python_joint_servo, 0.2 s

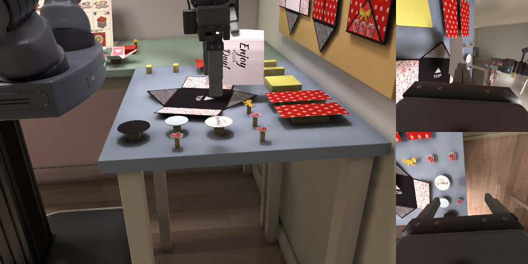R joints 16 26 2 100 -26 52 0, 450 -343 141, 0 0 -100, 0 -100 0, 110. L joints 11 51 29 88 12 38 -8, 536 -32 169, 4 -77 -64, -12 -64 76, 0. Torso joints 533. Camera 399 -920 313, 3 90 -43, 100 -6 -4
right.servo_j([0.287, 0.448, 0.028, 1.738, -0.448, 0.913, 0.008])
right.gripper.move(0.110)
left.servo_j([0.186, 0.896, 0.508, 1.535, 0.206, 0.666, -0.135])
left.gripper.move(0.000)
torso.move(0.533)

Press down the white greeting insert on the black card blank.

left.servo_j([0.200, 0.856, 0.548, 1.679, 0.219, 0.611, -0.168])
